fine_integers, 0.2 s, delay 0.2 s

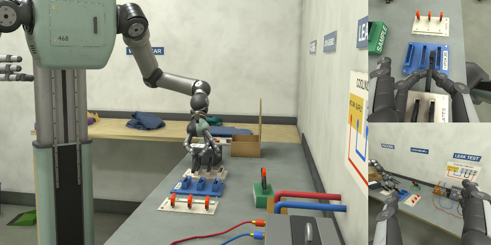R 455 -264 436, 42 91 -7, 89 -40 20, 126, tips 0 -75 145, 23 74 147, 0 74 147, -23 74 147. L 322 381 118, 51 -39 -77, -67 -74 -6, 3, tips 0 11 144, 23 -84 143, 0 -10 146, -23 -84 143. Base. Camera 1595 -495 477, -83 53 -15, 54 84 0
45463,-26422,43611,-15143,-12056,-16115,12610,0,-7530,14509,2303,7362,14674,0,7362,14674,-2303,7362,14674,32202,38096,11766,25866,-10364,9740,296,0,1116,14372,2303,-8373,14316,0,-950,14574,-2303,-8372,14316,0,0,0

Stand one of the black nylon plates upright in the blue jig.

45476,-26449,43598,-15137,-12061,-16121,12610,0,-7528,14510,2303,7360,14675,0,7360,14675,-2303,7360,14675,32518,34283,11013,25817,-10335,9839,0,0,-1496,12801,2303,-8178,14340,0,2943,11782,-2303,-8178,14340,-19,14,-1
